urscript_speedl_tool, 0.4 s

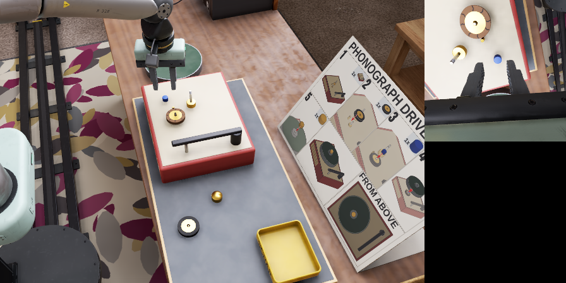R -118 692 744, 0 100 0, -100 0 -2, 33. Base. Camera 1628, 0 78 63, 100 0 0

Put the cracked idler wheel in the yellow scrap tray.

speedl(in_tool([0.127, -0.056, -0.014, 0.00, 0.00, 0.00]), a=5)
rq_move(107)
set_base([0.000, 0.000, 0.000])
